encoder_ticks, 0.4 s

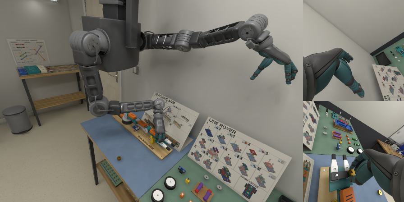R joints 1 0 -46 93 -36 -97 94, 391 -48 968, 0 0 -100, 62 -78 0, 13, tips 12 30 124, 24 61 125, 6 55 124, -10 43 56. L joints 95 -7 -63 27 34 -73 28, 789 54 1452, 14 25 -96, -99 2 -14, 96, tips 15 12 123, 21 -106 124, 4 -106 125, -13 -107 122. Torso joints 624. Base. Camera 633 -673 1591, -41 78 -47, 85 51 10
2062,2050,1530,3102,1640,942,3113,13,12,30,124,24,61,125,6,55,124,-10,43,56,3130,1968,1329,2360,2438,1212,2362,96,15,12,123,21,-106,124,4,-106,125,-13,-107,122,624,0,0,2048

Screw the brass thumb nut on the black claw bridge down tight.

2079,2027,1536,3073,1644,903,3175,0,20,47,119,22,49,121,6,50,121,-10,43,55,3131,1966,1330,2355,2438,1215,2360,96,15,12,123,21,-106,124,4,-106,125,-13,-107,122,624,0,0,2048
